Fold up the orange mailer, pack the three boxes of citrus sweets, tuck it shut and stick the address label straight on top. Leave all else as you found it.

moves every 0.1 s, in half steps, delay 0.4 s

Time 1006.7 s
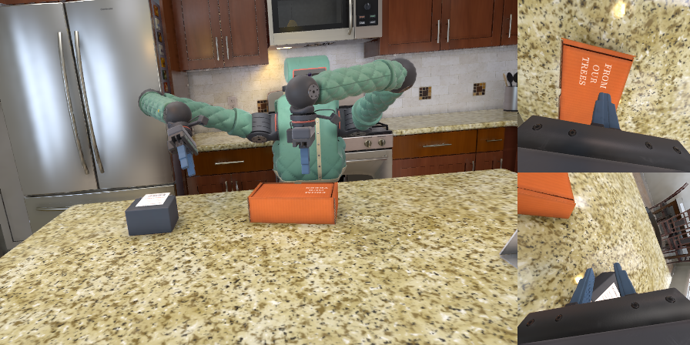C514 R442562516515565425483427433026e379516676 L528566500500600500475500403000e623506587

R449546518460496509500
R462546503468496505500e485572514
R471544490475496505500e495552494
R479538481478494504500e499546480
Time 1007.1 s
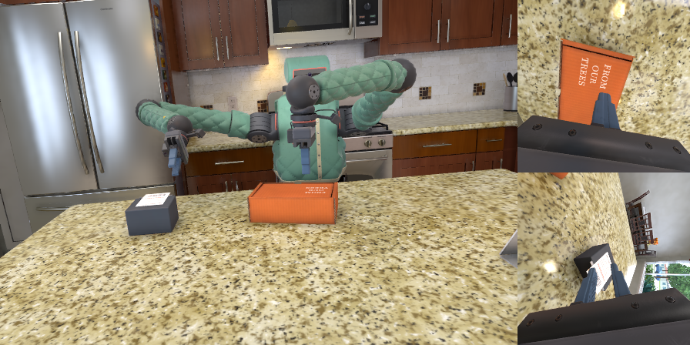C514 R427566530501543410495410457026e368534695 L528567499500600500475500403000e622506586

R485526487484496502500e501534481
R492512497
hold
R503492502499500502500
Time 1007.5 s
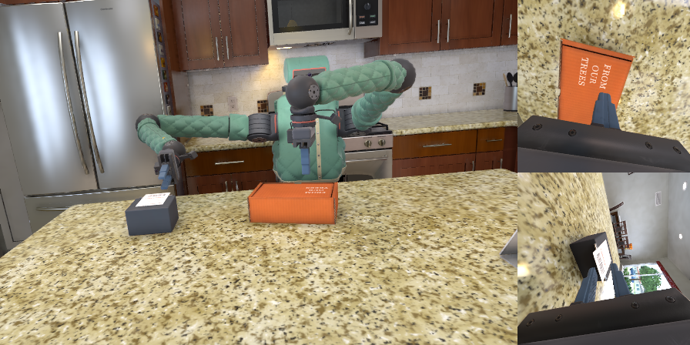C514 R419576530503522403500403478026e366547698 L528567499500600500475500403000e623506586

hold
R502496501
hold
hold
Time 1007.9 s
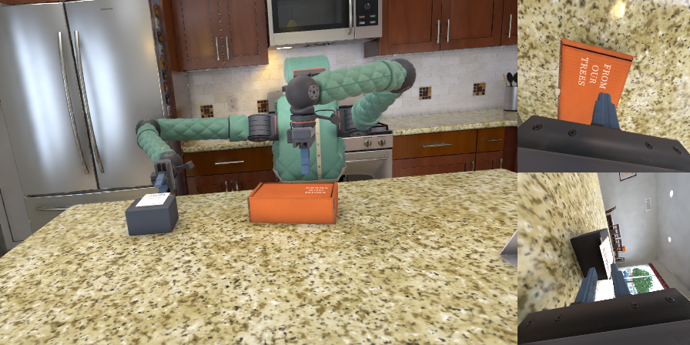C514 R417579529504517402500402483026e365549698 L528566499500600500475500403000e623506586

R502492501
hold
hold
hold
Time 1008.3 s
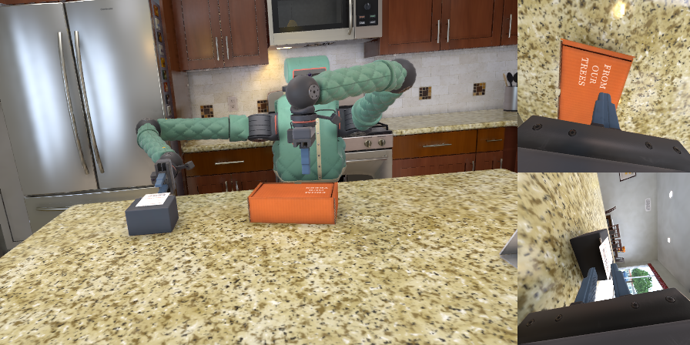C514 R417579529504517402501401483026e365549698 L528567499500600500475500403000e622506586

R503496485500500500496
R504496469500500500494
R505496460
R505496465
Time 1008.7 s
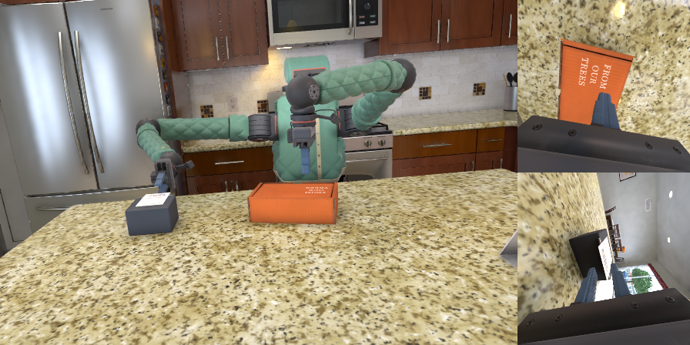C514 R417579528504517402501401483026e365548698 L528567499500600500475500403000e623506586

R502496479500502500500
hold
hold
R502494504500500500480
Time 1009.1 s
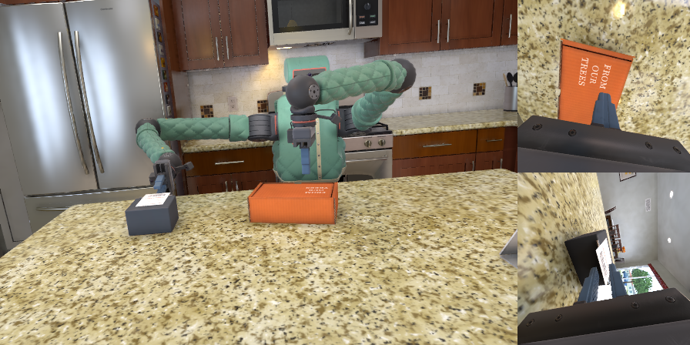C514 R417579522504517402501402483020e367547691 L528567499500600500475500403000e622506586

hold
hold
hold
hold
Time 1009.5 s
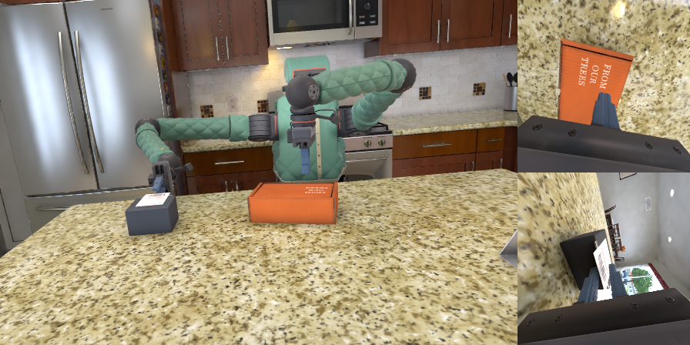C514 R417579520503517402500402483020e367547690 L528567499500600500475500403000e623506587

hold
R503482507
R504464512
R512432525
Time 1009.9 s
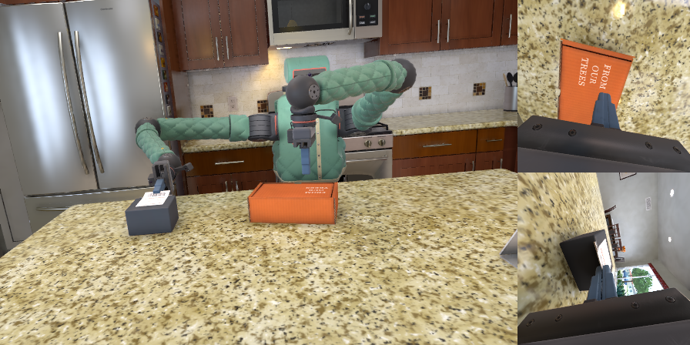C514 R417579520503517402500402483000e367547690 L528567499500600500475500403000e623506586

R529412529499502502500e503462507
R571432517499506502500e513460470
R614468500500508500500e525468428
R636496488501510498500e533478402
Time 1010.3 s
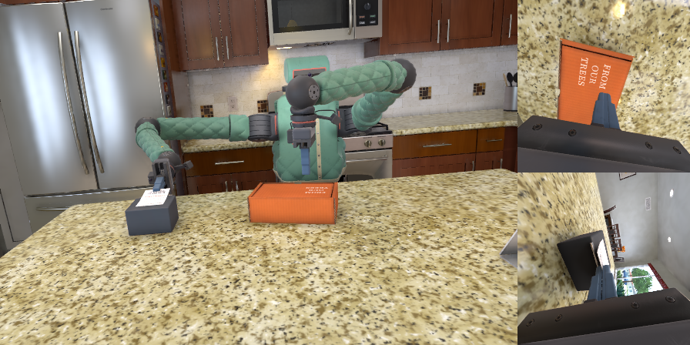C514 R417575521503517402500402483000e367545693 L528567499500600500475500403000e623506587

R632502488500512500500e539480396
R632502491500512500500e547476392
R637500494500510500500e556474386
R635496493500510500500e565474382
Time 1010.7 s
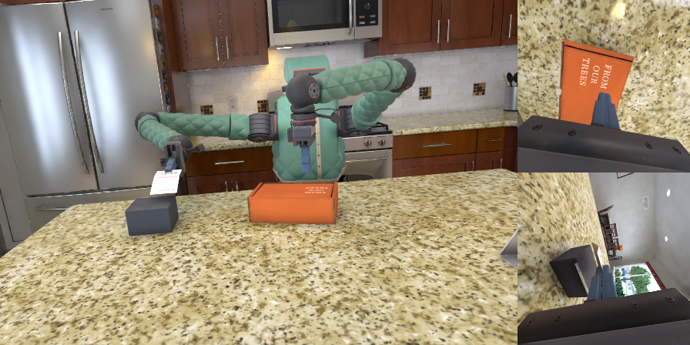C514 R434564524499517401500401483000e371537683 L529566499500600500475500403000e623506586

R634498492499510502500e574474381
R632502491499510502500e585478379
R634500492500510500500e590482382 L502498501
R632498491500510500500e596486387
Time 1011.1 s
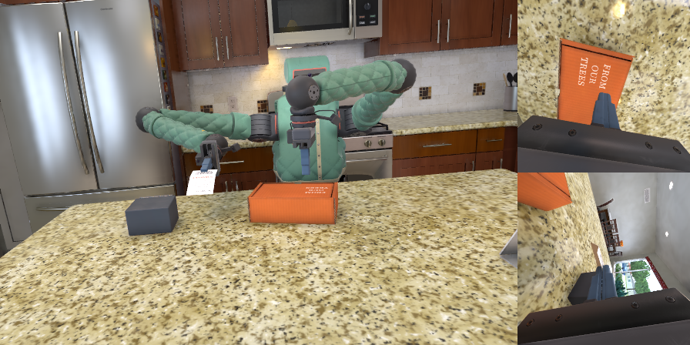C514 R462565521491517402498402483000e381531662 L528567499500600500475500403000e622506587

R632500491500512500500e605488388
R634500492500512500500e616490390
R625498493500510500500e607496406
R579498498e568504442
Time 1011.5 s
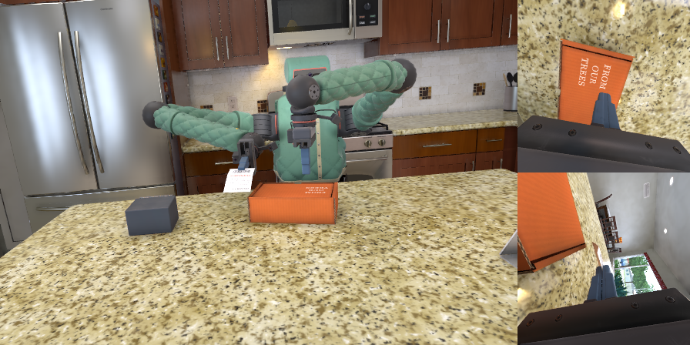C514 R490566519484517403497402483000e399526639 L528567499500600500475500403000e622506586

R530498501
hold
hold
R501512503 L476506503
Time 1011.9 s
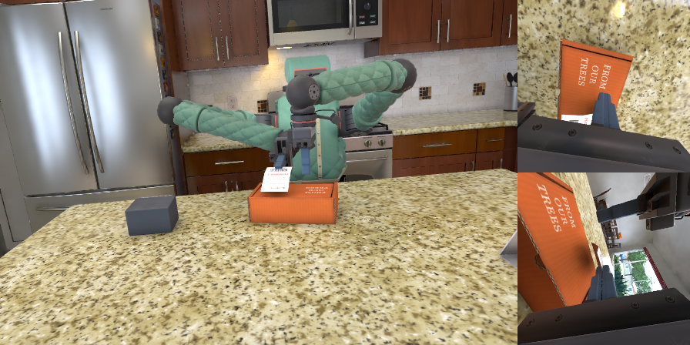C514 R513566517477517404496402483000e416523623 L528567499500600500475500403000e622506587

R503530507 L452516503
R503538509 L436522505500498500500
R504534512e506524487 L442522504
R505526513e508518488 L455532506
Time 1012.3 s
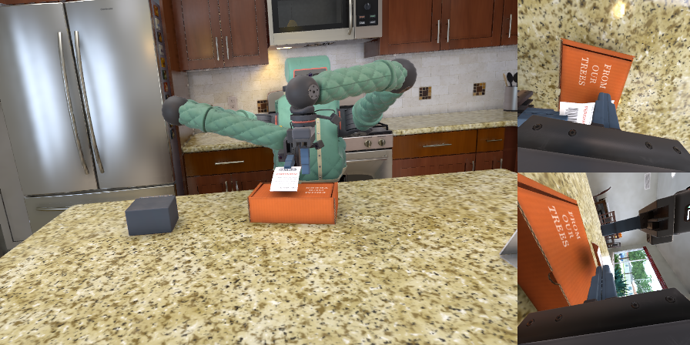C514 R517566517476517404496401483000e419524621 L528567499500600500475500403000e621506586

R507518512 L475542505
R505508506 L493536503
R503502502 L501524503
L503518502
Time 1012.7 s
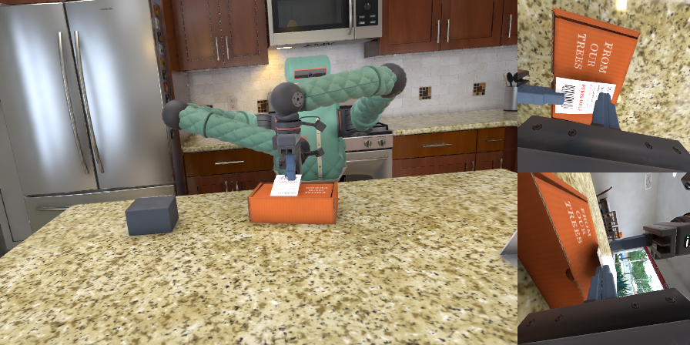C514 R517574519477517404496402483000e420527619 L515572500500600500476500403000e610511585

L501514503
L502510501
R502496501500502500500 L502508501
hold
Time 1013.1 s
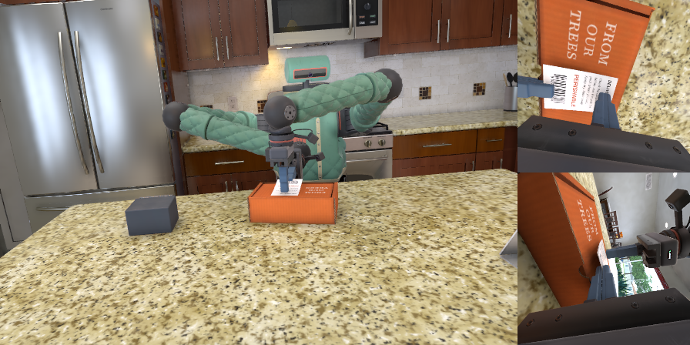C514 R518577519477517404496402483000e420528619 L513580500500600500476500403000e609514584

hold
R502496504500500500510
R502494504500500500509
R502492504
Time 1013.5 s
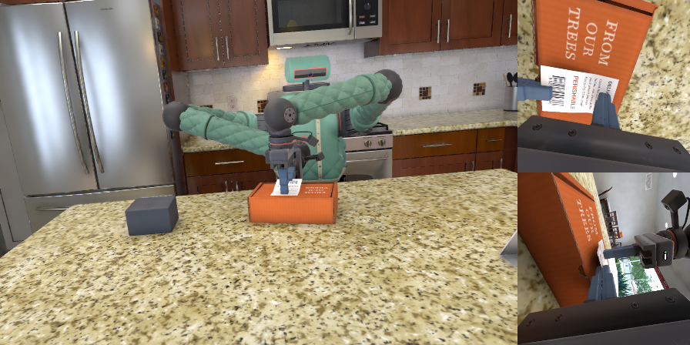C514 R517576519477517404496402483000e420528619 L513580500500600500476500403000e609514584

R503494507
R499494523
R490490539503500499500 L502506501
R459480540514500497500e457488538 L502492501
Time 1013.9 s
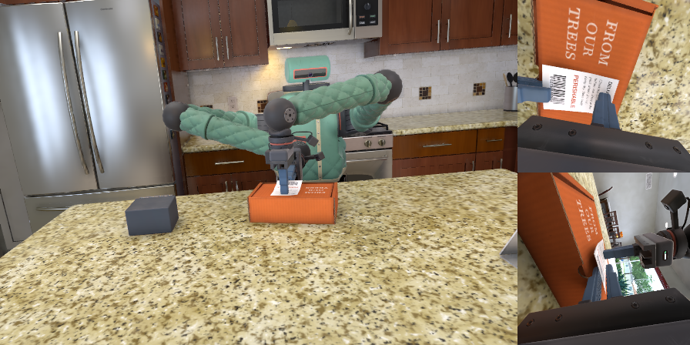C514 R517576519476517404496402483008e420528619 L513580500500600500476500403000e609514583

R430474532526500494513e437478561 L504480508
R424468526530500491500e435478567 L510480538e515488503
R438466521529500493526 L517492567e535480505
R447464517526500494500 L519506554
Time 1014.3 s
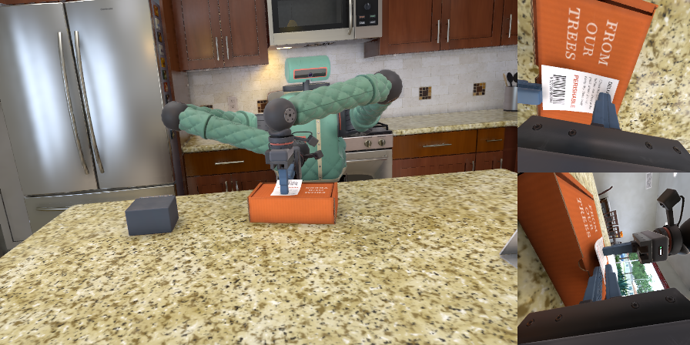C514 R516575525477519405495402481008e415526623 L513580500500600500476500403000e609514584

R445466513526500494513 L511518522
R442470511526500494500 L502518501
R440470510526500494513 L498512499
R442468514526500494500e473490540
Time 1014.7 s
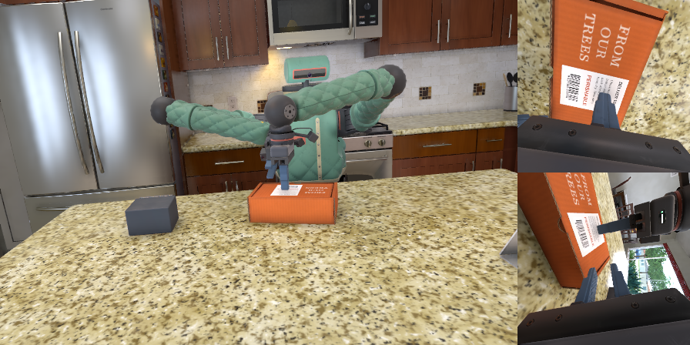C514 R500569529478540411491408461034e402521637 L515578508500600500476500403000e617508585

R449468514525500495500e480488533
R470476509e492494516 L503494502
R492492504506500499500 L503480509
L510480538
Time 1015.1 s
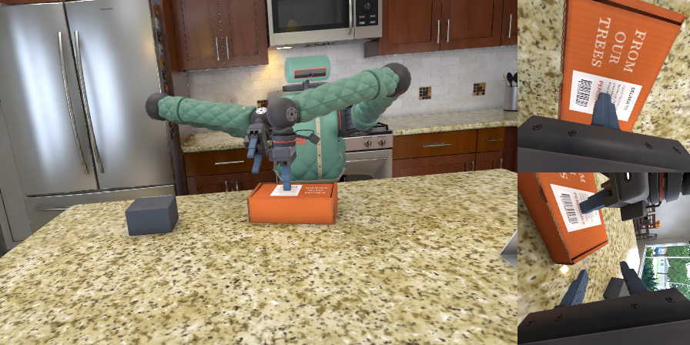C514 R490564531480555419487416447060e396519645 L515580509500600500476500403000e617509585

R503494502 L518492566
L518502556
L508510524
L501516503
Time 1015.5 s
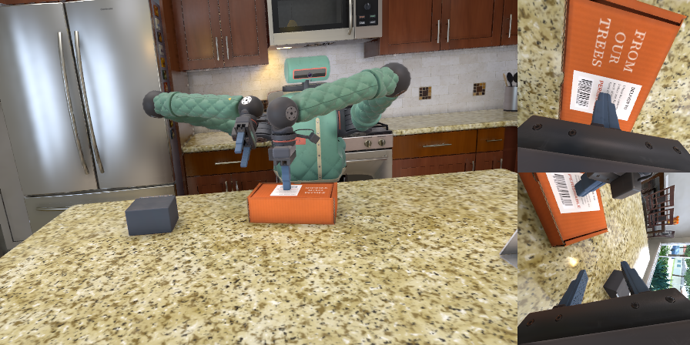C514 R482560533482564426485423438060e393517651 L515579509500600500476500403000e617509585

L498518499
L503508499
hold
hold
